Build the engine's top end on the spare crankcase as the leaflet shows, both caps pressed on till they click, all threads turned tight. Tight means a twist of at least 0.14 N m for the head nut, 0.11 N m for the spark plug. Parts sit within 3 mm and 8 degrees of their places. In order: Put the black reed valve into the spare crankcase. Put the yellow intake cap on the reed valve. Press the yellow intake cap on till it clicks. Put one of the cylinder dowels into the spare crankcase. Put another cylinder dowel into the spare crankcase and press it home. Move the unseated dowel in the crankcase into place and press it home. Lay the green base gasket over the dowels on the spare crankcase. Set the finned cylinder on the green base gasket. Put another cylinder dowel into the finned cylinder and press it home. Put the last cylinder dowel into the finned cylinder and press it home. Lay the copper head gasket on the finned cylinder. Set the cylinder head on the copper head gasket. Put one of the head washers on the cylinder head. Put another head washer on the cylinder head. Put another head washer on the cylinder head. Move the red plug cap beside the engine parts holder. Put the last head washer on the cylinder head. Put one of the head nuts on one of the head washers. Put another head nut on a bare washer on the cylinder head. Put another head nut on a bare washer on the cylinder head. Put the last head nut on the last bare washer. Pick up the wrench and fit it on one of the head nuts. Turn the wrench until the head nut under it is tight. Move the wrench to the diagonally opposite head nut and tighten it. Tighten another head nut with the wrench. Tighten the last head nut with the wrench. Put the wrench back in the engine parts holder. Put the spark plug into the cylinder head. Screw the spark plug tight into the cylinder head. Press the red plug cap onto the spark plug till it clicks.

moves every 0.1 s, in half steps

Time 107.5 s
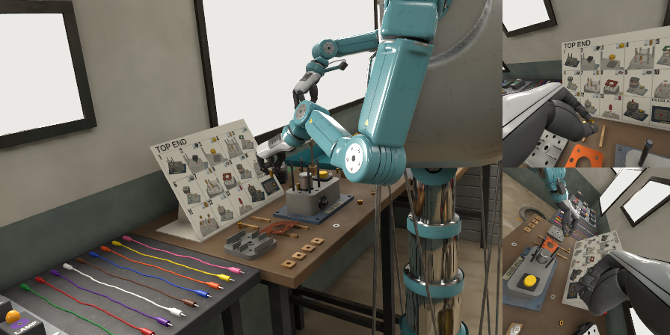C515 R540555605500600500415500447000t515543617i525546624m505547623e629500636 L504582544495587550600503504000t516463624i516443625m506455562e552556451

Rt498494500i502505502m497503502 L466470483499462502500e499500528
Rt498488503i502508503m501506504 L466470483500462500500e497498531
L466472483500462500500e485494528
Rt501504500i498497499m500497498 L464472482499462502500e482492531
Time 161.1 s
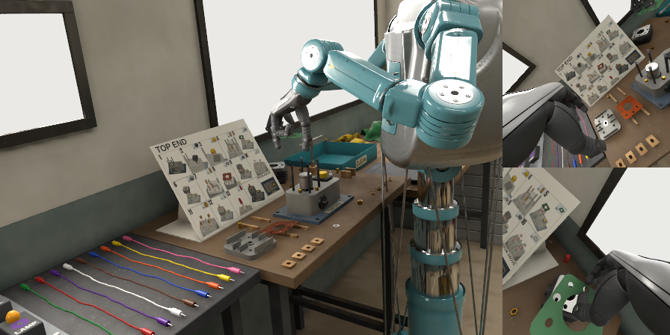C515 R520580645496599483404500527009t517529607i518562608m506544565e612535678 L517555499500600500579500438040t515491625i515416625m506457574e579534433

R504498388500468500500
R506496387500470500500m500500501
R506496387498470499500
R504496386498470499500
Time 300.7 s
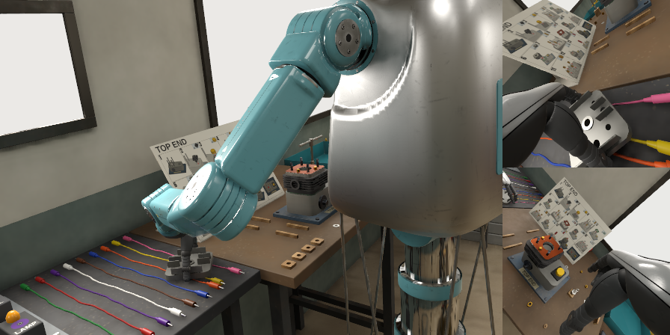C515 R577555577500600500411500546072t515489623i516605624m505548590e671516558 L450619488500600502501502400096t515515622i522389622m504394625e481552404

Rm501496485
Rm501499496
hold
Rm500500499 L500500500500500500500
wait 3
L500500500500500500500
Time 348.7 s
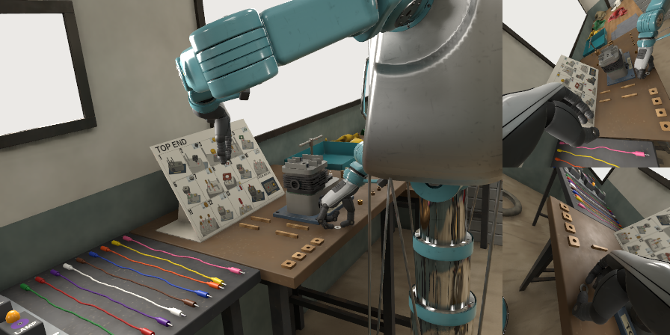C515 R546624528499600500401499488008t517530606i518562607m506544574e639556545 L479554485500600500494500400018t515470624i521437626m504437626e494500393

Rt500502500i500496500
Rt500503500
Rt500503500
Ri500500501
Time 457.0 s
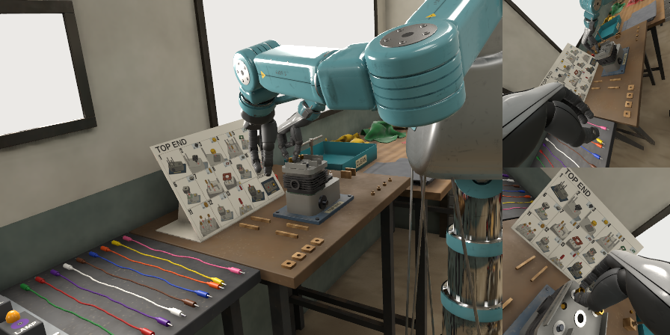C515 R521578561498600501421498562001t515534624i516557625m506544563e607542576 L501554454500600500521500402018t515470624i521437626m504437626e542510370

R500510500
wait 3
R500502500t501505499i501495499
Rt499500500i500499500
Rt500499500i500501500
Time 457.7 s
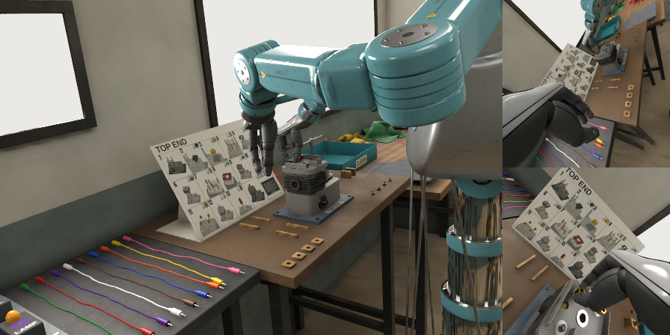C515 R521579561498600501421498562003t515533625i516558626m506544563e608542576 L501554454500600500521500402018t515470624i521437626m504437626e542510370

Rt500498500i500502500
Rt500498500
R500500500t500497500i499503500
hold
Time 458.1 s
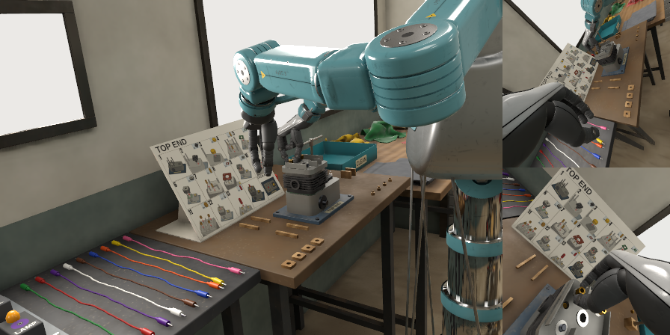C515 R521579561498600501421498562006t515531625i516560626m506544563e608542576 L501554454500600500521500402018t515470624i521437626m504437626e542510370

Rt500499500i499504500m500499503
Rm500499507
hold
hold
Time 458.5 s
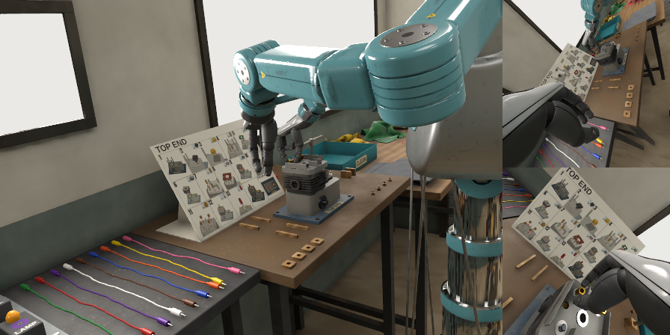C515 R521579561498600501421498562009t515530625i515564626m507543570e608542576 L501554454500600500521500402018t515470624i521437626m504437626e542510370

Rm500500502
Rm500500502
Rm500500502
Rm500500502
Rm500500502
hold
R500498500m500501502
R500482500
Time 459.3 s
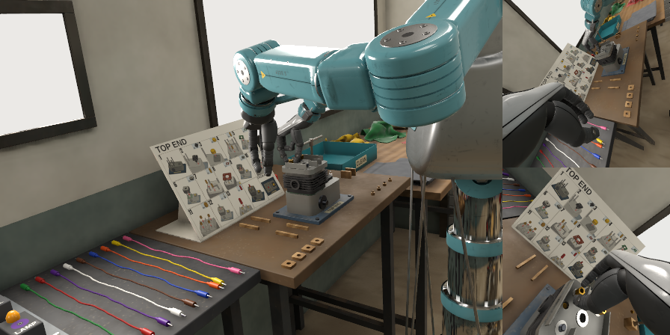C515 R521579561498600501421498562009t515530625i515564626m507543574e608542576 L501554454500600500521500402018t515470624i521437626m504437626e542510370

R501468503t500498500i500501500
R509468510500496500500t500495500i500504500e502486521
R516480523500492500500
R532492541500486500500
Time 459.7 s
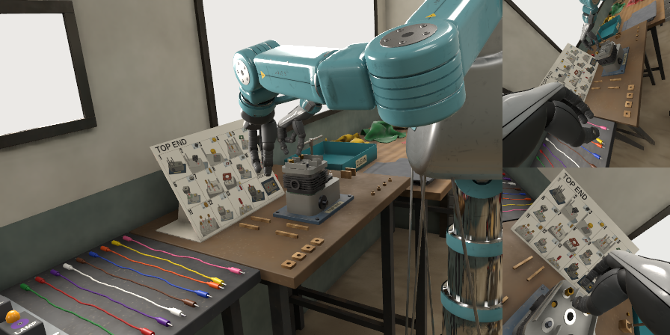C515 R523574563498600501420497559014t515526625i515567626m507544574e609540580 L500554454500600500521500402018t515470624i521437626m504437626e542510370

R548498559500478500500
R563500576498472499500
R568500583499468497500
R571500586501468498500
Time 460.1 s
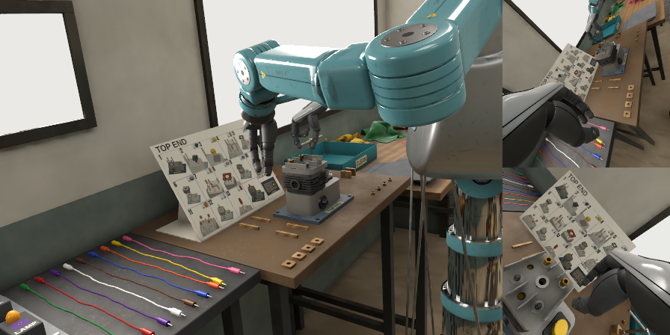C515 R537573580499600501409498540016t515525624i515568626m507544574e626533593 L501554454500600500521500402018t515470624i521437626m504437626e542510370

R571500586500468500500e596416564
R571500586498466499500
R572500589499466497500
R572500589499468497500
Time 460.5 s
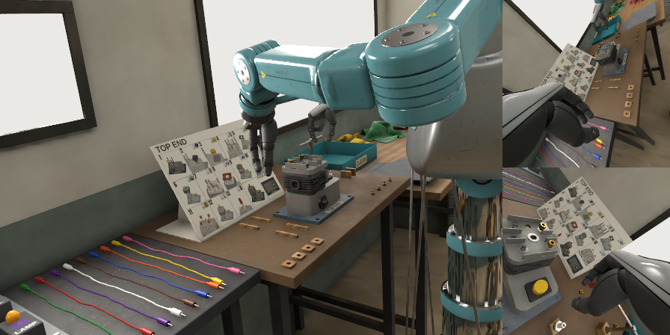C515 R552574598500600501401499517016t515525624i515568626m507544574e645514604 L501554454500600500521500402018t515470624i521437626m504437626e542509370

R570498588498468499500
R569498585498468499500
R568500583500468500500
R564500578500470500500
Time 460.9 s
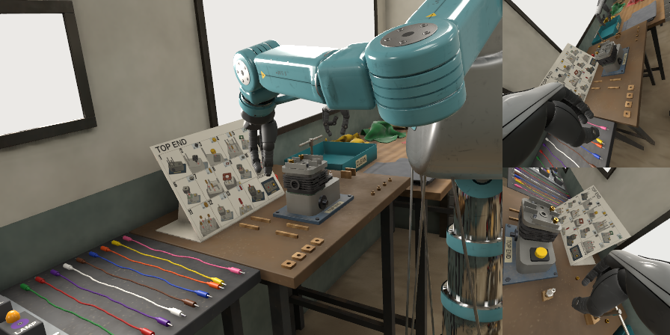C515 R567573616500600500400500494016t515525624i515568626m507544574e654496608 L501554454500600500521500402018t515470624i521437626m504437626e542509370

R558500572500474500500
R544498554500478500500
R530498537500484500500
R515498520500490500500
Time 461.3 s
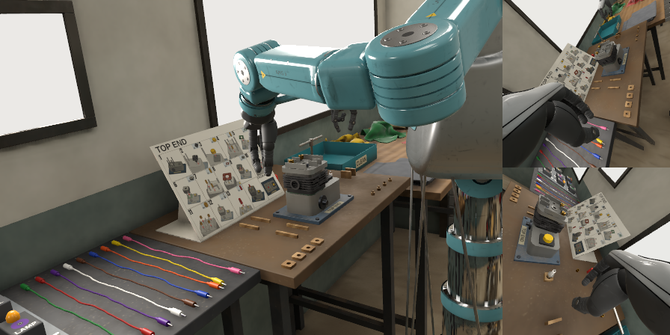C515 R575573626500600500402500482016t515525624i515568626m507544574e656492608 L501554454500600500521500402018t515470624i521437626m504437626e542509370

hold
hold
hold
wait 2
R499502497
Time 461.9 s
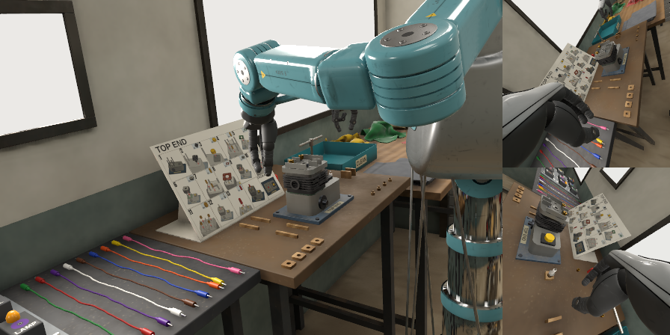C515 R575573627500600500402500480016t515525624i515568626m507544574e656492608 L501554454500600500521500402018t515470624i521437626m504437626e542509370

hold
hold
hold
B501497502
B503489506
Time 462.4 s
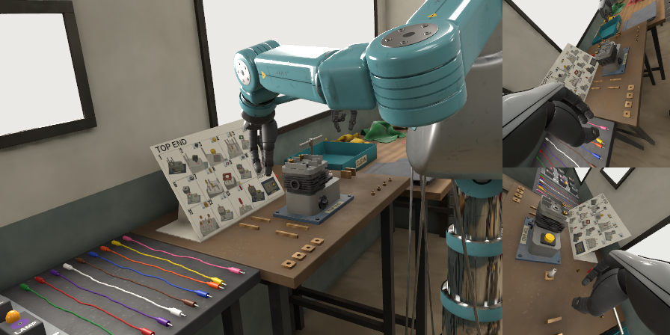C515 R575573627500600500402500479016t515525624i515568626m507544574e655492609 L501554454500600500521500402018t515470624i521437626m504437626e543509371

B506478513
R502504505 B510466520
B514456526
B517448530
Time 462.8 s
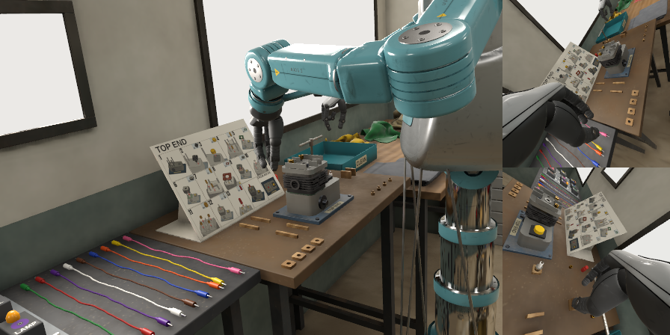C515 R567573640500600500404500473016t515525624i515568626m507544574e650492625 L504554463500600500528500404018t515470624i521437626m504437626e550509381

B518443533
B519441535
B519441535
B518444534
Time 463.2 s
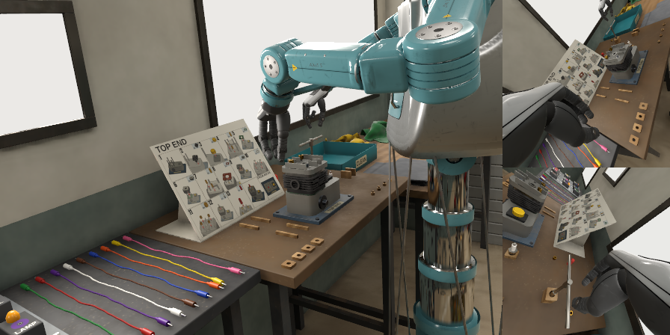C515 R552573662500600500407500463016t515525624i515568626m507544574e636492654 L508554479500600500538500407018t515470624i521437626m504437626e562509401

B516450530
B514458525
B511467520
B507478514
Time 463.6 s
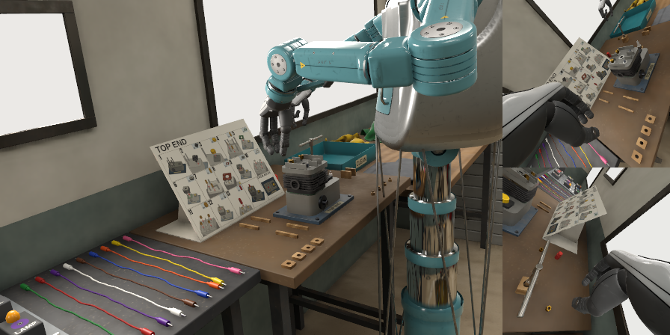C515 R539574675500600500410500456016t515525624i515568626m507544574e623492676 L510554489500600500544500410018t515470624i521437626m504437626e570509417

B503490506
hold
hold
hold
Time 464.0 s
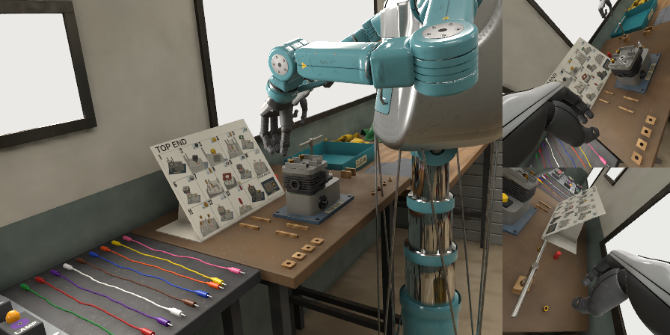C515 R539573675500600500410500456016t515525624i515568626m507544574e621492678 L510554489500600500545500411018t515470624i521437626m504437626e571509420

hold
hold
hold
hold
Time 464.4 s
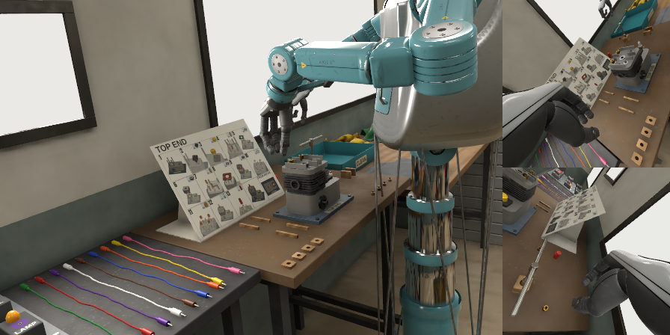C515 R539573675500600500410500456016t515525624i515568626m507544574e621492678 L510554490500600500545500411018t515470624i521437626m504437626e571509420

hold
hold
R500520500
R500540500
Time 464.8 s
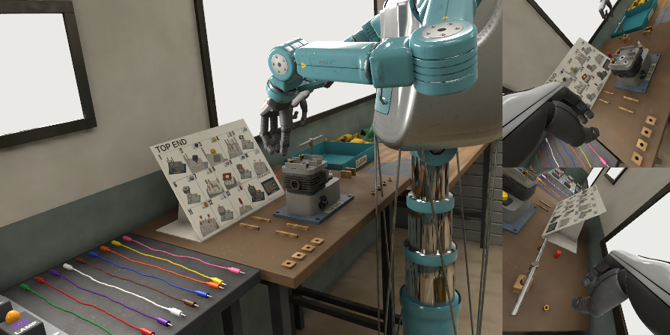C515 R539576675500600500410500456016t515525624i515568626m507544574e621493678 L510554490500600500545500411018t515470624i521437626m504437626e571509420

R500564500
R500582500
R500598500
R500604500
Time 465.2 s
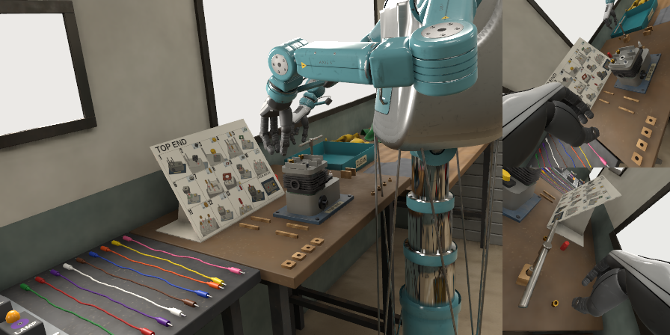C515 R539594676500600500410500456016t515525624i515568626m507544574e618506675 L510554490500600500545500411018t515470624i521437626m504437626e571509420

R500598500
R500584500
R500562500
R500544500
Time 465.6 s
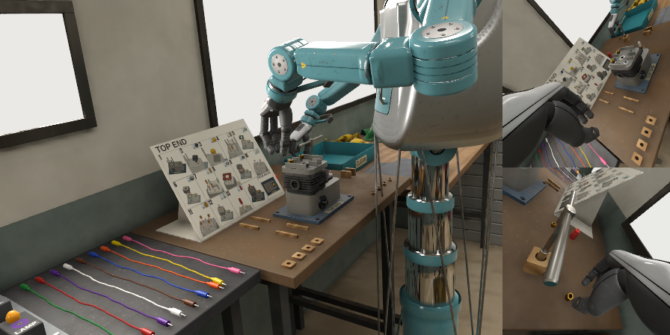C515 R539610675500600500410500456016t515525624i515568626m507544574e614521668 L510554490500600500545500411018t515470624i521437626m504437626e571509420

R499522502
hold
R500500500
hold
hold
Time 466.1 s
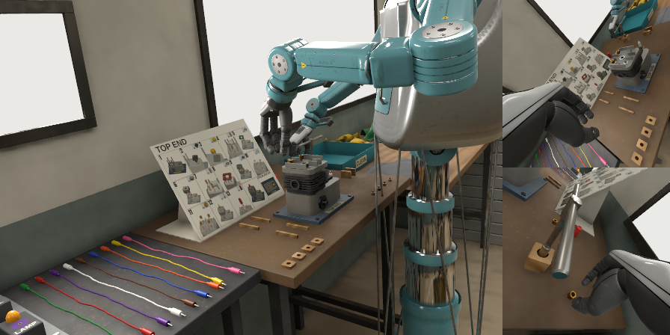C515 R539612675500600500410500456016t515525624i515568626m507544574e613523667 L510554490500600500545500411018t515470624i521437626m504437626e571509420

R498516499500502500500
R498532499500504500500
R499536497500504500500
R501530498
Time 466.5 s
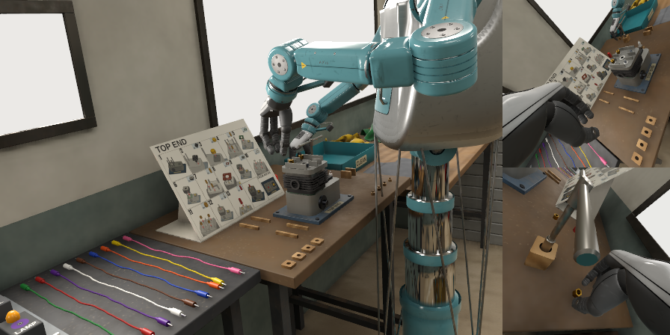C515 R538617675500600500409500458016t515525624i515568626m507544574e611527664 L510554490500600500545500411018t515470624i521437626m504437626e571509420

R500518500
hold
hold
Rt500504500i500495500
Rt500506500i500493500
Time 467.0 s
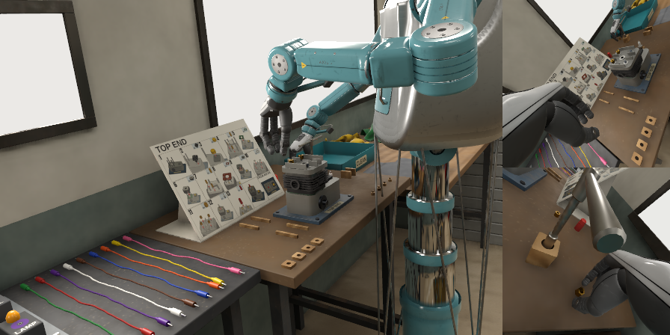C515 R538619675500600500409500458015t515525624i515568626m507544574e610529663 L510554490500600500545500411018t515470624i521437626m504437626e571509420

Rt500506500i500493500
Rt500505500i501492500
Rt500505500i501493500
Rt500505500i501492499
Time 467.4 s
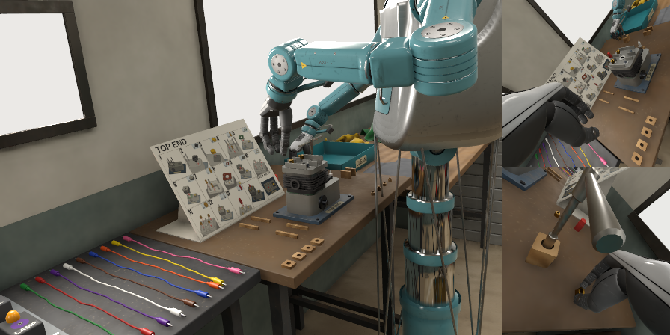C515 R538619675500600500409500458004t515532625i516558626m507544574e610529663 L510554490500600500545500411018t515470624i521437626m504437626e571509420

Rt500501500i500496499
Rt501505498i501493497m500500499
Rt501510496i502490496m500500497
Rt501512496i502489496
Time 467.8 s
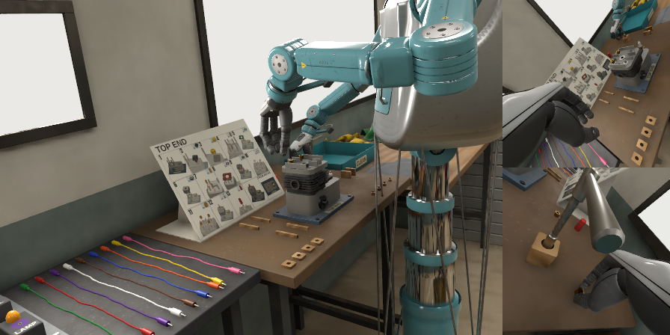C515 R539619675500600500409500458002t515532624i516556626m507544573e610529663 L510554490500600500545500411018t515470624i521437626m504437626e571509420

Rm500500497
Rm500500497
Rm500500497
hold
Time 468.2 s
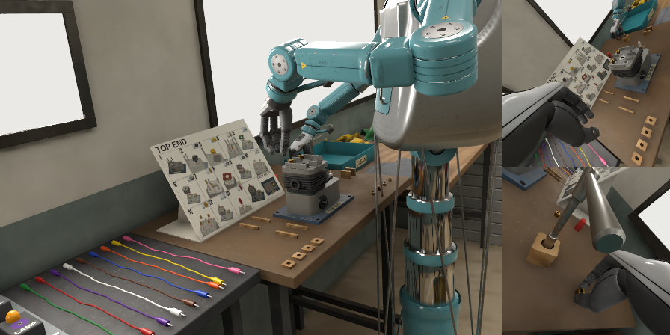C515 R539619675500600500409500458002t515533624i516556626m507544570e610529663 L510554490500600500545500411018t515470624i521437626m504437626e571509420

Rt502511497m500500497
hold
R500490500
R500472500m500500497
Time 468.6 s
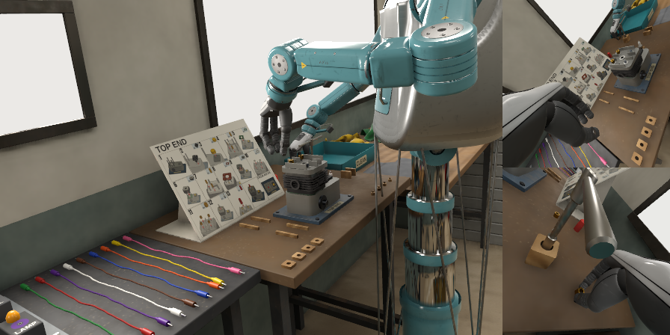C515 R538617675500600500409500458002t515533624i516556626m507544566e610528663 L510554490500600500545500411018t515470624i521437626m504437626e571509420

R500450500e520454533
R500428500
R500410500m500501498
R501400498
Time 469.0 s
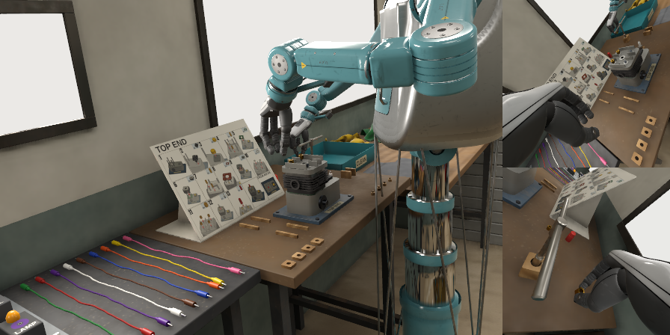C515 R538602675500600500409500458002t515533624i516556626m507545563e616516671 L510554490500600500545500411018t515470624i521437626m504437626e571510420

R500400491
R498410475498502499500
R497430453498506499500
R495452428500508500500
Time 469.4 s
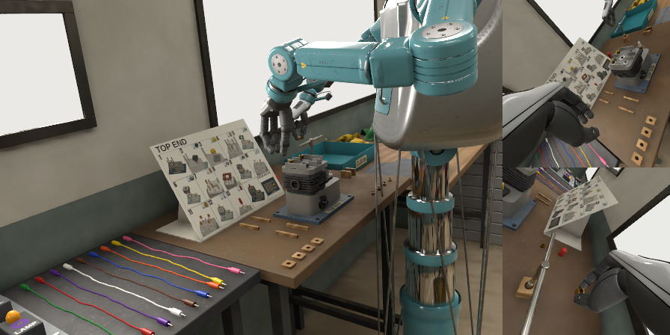C515 R538586670500600500408500460002t515533624i516556626m507545563e620500677 L510554490500600500545500411018t515470624i521437626m504437626e571510420

R495468408500510500500
R493478396498512499500
R493482392498512499500
R493484392497512501500
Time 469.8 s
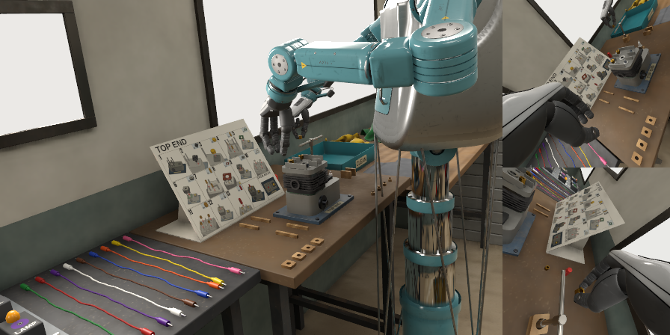C515 R537580647501600501405501467002t515533624i516556626m507545563e620498677 L510554490500600500545500411018t515470624i521437626m504437626e571510420

R492484394497512501500
R492484396500514500500
R492484396500514500500
R492484396499512502500
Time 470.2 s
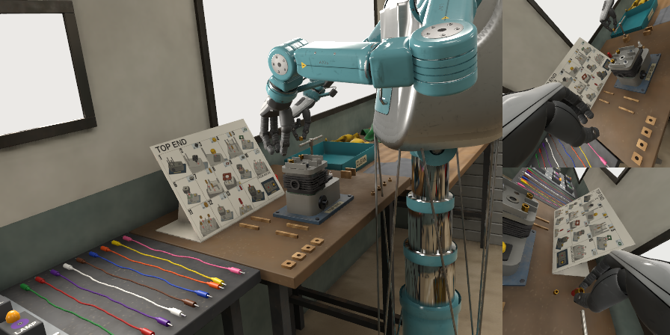C515 R535577624500600500403500476002t515533624i516556626m507545563e616510674 L510554490500600500545500411018t515470624i521437626m504437626e571510420

R493484396499512502500
R493484396500512500500
R494484395500512500500
R492484394500510500500
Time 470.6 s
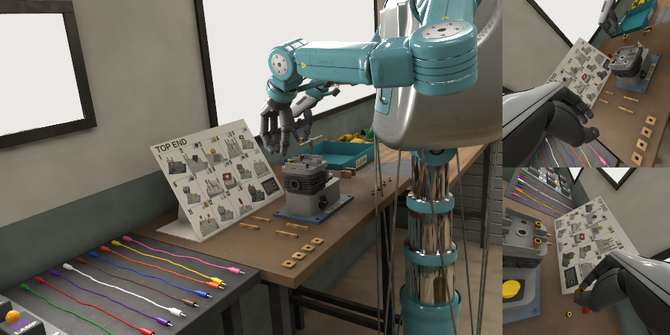C515 R534573602499600500401499485002t515533624i516556626m507545563e608528663 L510554490500600500545500411018t515470624i521437626m504437626e571510420

R494484395501510498500e437572420
R494484395501512498500e434562412
R494484395500512500500
R494484395502512501500
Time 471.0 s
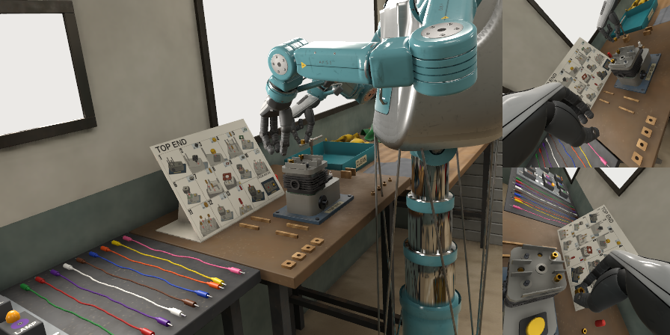C515 R532570580500600500400500493002t515533624i516556626m507545563e595542645 L510554490500600500545500411018t515470624i521437626m504437626e571509420

R494484399502510501500
R495486408500510500500
R496488426500508500500
R497492448
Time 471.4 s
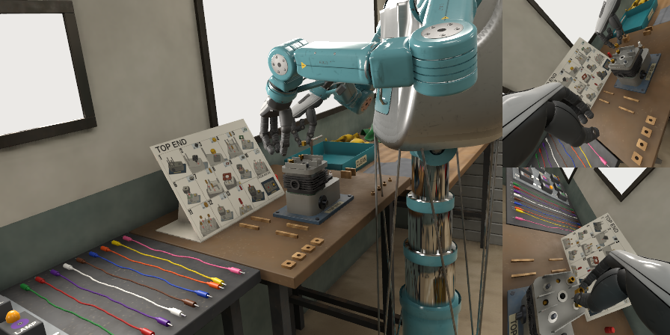C515 R531567563500600501400500500002t515533624i516556626m507545563e586548624 L510554490500600500545500411018t515470624i521437626m504437626e571509420

R499496469500502500500
hold
hold
hold
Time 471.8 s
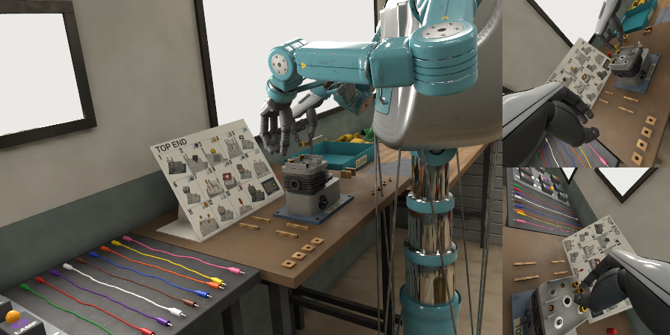C515 R531567560500600501400500501002t515533624i516556626m507545563e584548620 L510554490500600500545500411018t515470624i521437626m504437626e571509420

R500500500 B499502495
B497508482
B494516464
B492523449
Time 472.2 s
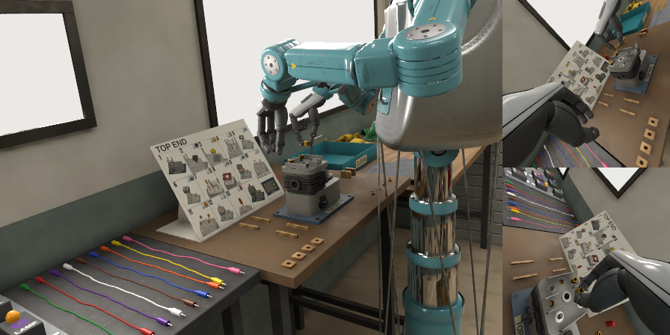C515 R533567562500600500400500506002t515533624i516556626m507545563e589548618 L508554493500600500540500408018t515470624i521437626m504437626e565509419

B491527441
B490527441
B491524448
B494517462
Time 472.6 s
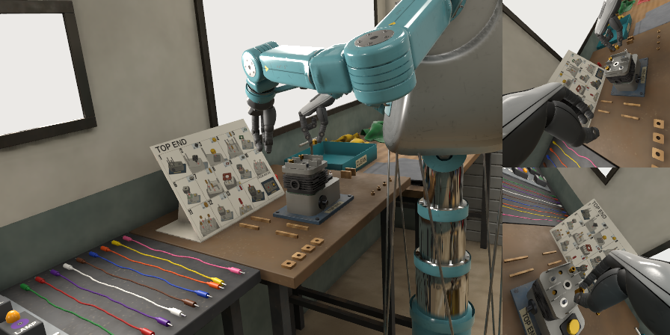C515 R540566563500600501403500525002t515533624i516556626m507545563e605548610 L502554500500600500522500402018t515470624i521437626m504437626e547510417

B497509480
hold
hold
hold
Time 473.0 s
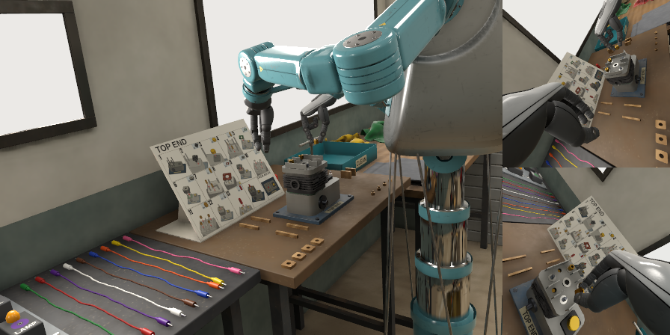C515 R540567564500600501404500527002t515533624i516556626m507545563e607548608 L502554502500600500520500402018t515470624i521437626m504437626e543510418

hold
hold
hold
hold
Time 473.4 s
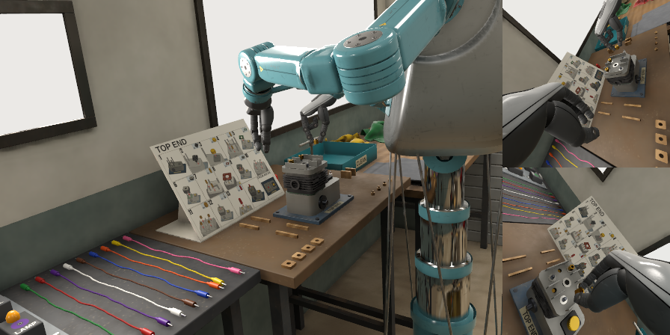C515 R540567564500600501404500527002t515533624i516556626m507545563e607548608 L502554501500600500520500402018t515470624i521437626m504437626e543509418

R500512500
R500524500
R500536500
R500540500
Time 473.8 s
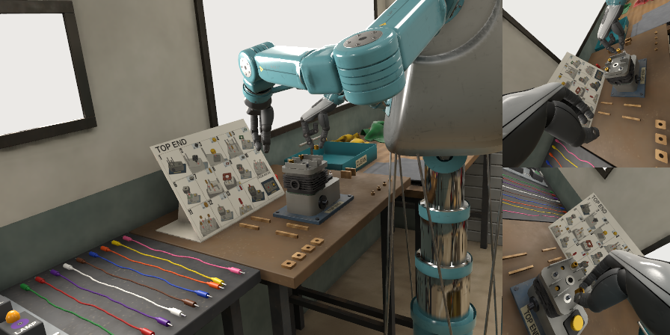C515 R540572564500600501404500527002t515533624i516556626m507545563e609549608 L502554501500600500520500402018t515470624i521437626m504437626e543509418

R501536498
R500526500
R500514500
hold
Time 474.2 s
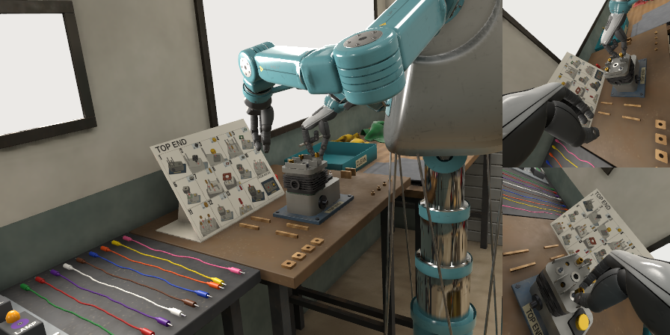C515 R540577563500600501404500527002t515533624i516556626m507545563e612550608 L502554501500600500520500402018t515470624i521437626m504437626e543509418

R500500500
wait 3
R500506500
R499512502t503511497
R499514502
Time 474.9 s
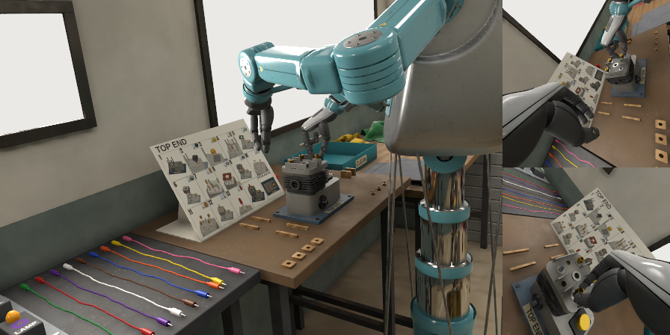C515 R540578564500600501404500527002t516533624i516556626m507545563e612550608 L502554501500600500520500402018t515470624i521437626m504437626e543509418

R500512500
hold
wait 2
Rt500506499i500495499
Rt500501500i500500501
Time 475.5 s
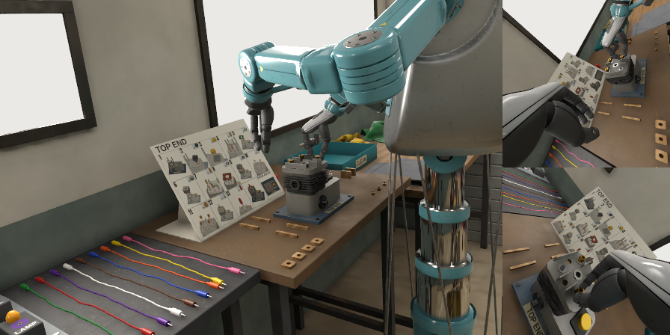C515 R540579564500600501404500527003t516533625i516557626m507545563e613550608 L502554501500600500520500402018t515470624i521437626m504437626e543509418

Rt500499500i500501500
Rt500498499i500501499
Rt500498500i500502499
Rt501497500i500503500
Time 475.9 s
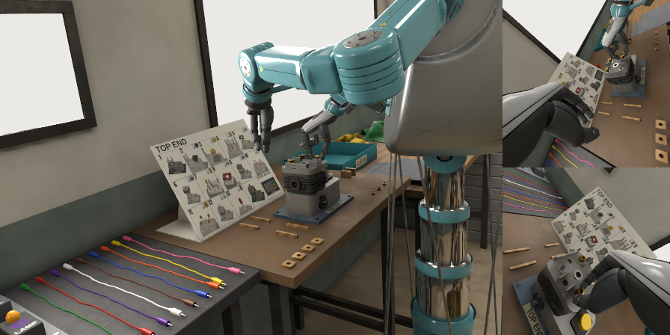C515 R540579564500600501404500527006t516530624i516558626m507545563e613550608 L502554501500600500520500402018t515470624i521437626m504437626e543509418

Rt501496500i500504500
Rt500498500i499505500m500500502
Rt499501500m500499507
Rm500499505
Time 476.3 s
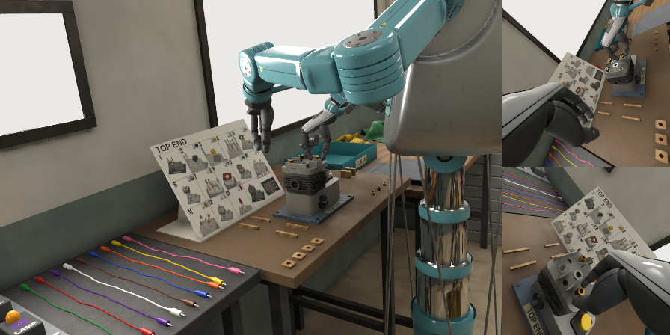C515 R540579564500600501404500527011t517528624i515563626m507544565e613550608 L502554501500600500520500402018t515470624i521437626m504437626e543509418

Rt499502500m500497505
Rt499501500m499498504
hold
hold
